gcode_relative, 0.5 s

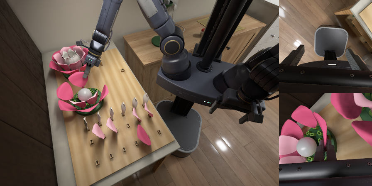R 287 -591 120, 64 -23 -74, -75 -41 -52, 5. L 301 100 203, 0 0 -100, 0 -100 0, 100. Base. Camera 666 -121 684, -55 -22 -80, -39 92 2

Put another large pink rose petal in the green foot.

T1 G91 G1 X0.3 Y-0.2 Z-1.8 A0.0 B0.0 C0.0 S5.9
